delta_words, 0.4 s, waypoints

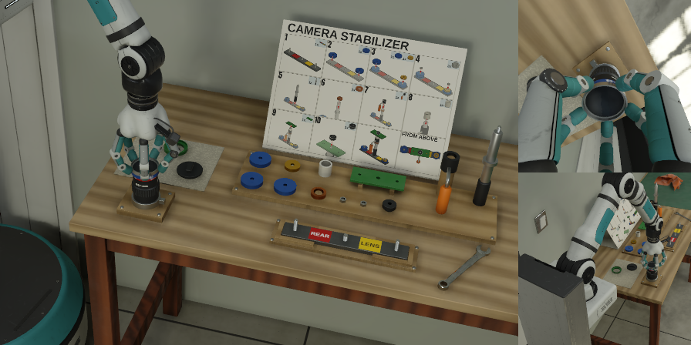R -178 1088 1417, 0 100 0, -98 0 21, 55, tips 0 -35 146, 34 -11 146, 22 27 147, -18 31 146, -35 -6 146. Camera 2001, 3 61 79, 100 -5 0

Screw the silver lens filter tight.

R right 10 up 25 away 10 ccw 17 close 16t500505498i491503497m492492496r503490497l510498497
